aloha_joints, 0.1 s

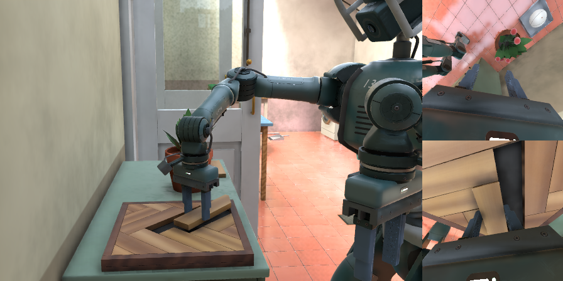R joints 96 12 -111 77 -78 75 18, 500 -37 57, -3 -4 -100, 69 -72 0, 48. L joints 127 102 -112 123 -88 106 146, 290 443 169, 0 0 -100, 84 55 0, 58. Torso joints 403. Base. Camera 554 912 433, -9 -98 -20, -100 9 0
[2.210, 1.787, -1.947, 2.151, -1.539, 1.846, 2.546, 0.53, 1.681, 0.206, -1.945, 1.343, -1.366, 1.303, 0.317, 0.44, 0.403, 0.000, 0.000, 0.000]

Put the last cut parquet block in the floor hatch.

[2.210, 1.787, -1.947, 2.151, -1.539, 1.846, 2.546, 0.53, 1.674, 0.211, -1.949, 1.347, -1.372, 1.296, 0.317, 0.35, 0.403, 0.000, 0.000, 0.000]
